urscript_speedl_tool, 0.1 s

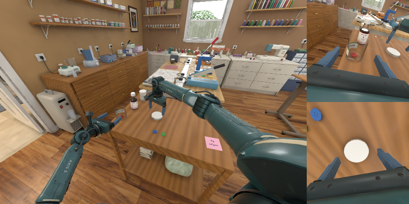R 22 453 574, -3 100 2, -78 -3 63, 100. L -249 432 483, 34 20 92, 94 0 -34, 94. Camera 1311, 0 56 83, 100 0 0

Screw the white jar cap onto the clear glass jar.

speedl(in_tool([-0.010, -0.014, 0.039, 0.06, -0.03, -0.10]), a=5) # right
rq_move(23) # right
speedl(in_tool([-0.034, -0.005, 0.042, 0.04, 0.03, 0.02]), a=5) # left
rq_move(37) # left
